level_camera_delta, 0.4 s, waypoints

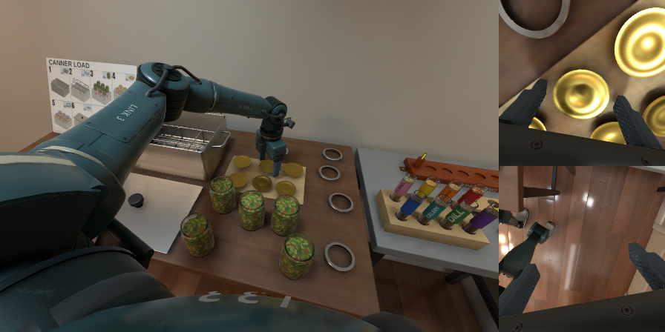R 452 269 59, -1 100 0, 99 1 16, 110. L 67 489 530, 0 100 1, 44 1 -90, 82. Base. Head 33 43. Camera 519, 0 68 73, 100 0 0

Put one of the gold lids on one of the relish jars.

L500500500500500500468 E499500
